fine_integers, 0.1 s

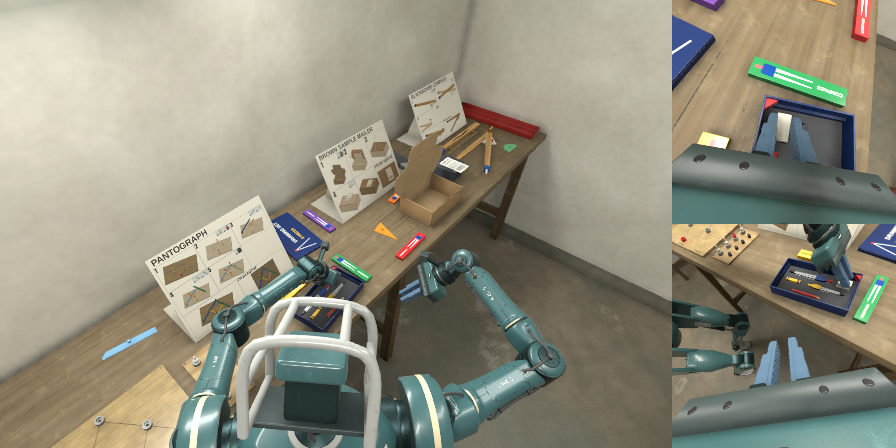R 453 -286 161, 7 71 -70, 100 -8 2, 14. L 666 -99 32, 48 -44 -76, -66 -75 1, 19. Base. Camera -268 -4 1112, 74 -8 -67, -11 -99 0
45345,-28643,16070,-18293,-17112,-7866,1370,66639,-9885,3177,25533,-9604,9384,1907,0,0,0

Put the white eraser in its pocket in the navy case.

45343,-28644,16071,-18292,-17112,-7867,1370,66648,-9875,3069,25538,-9610,9402,1491,4,-4,0
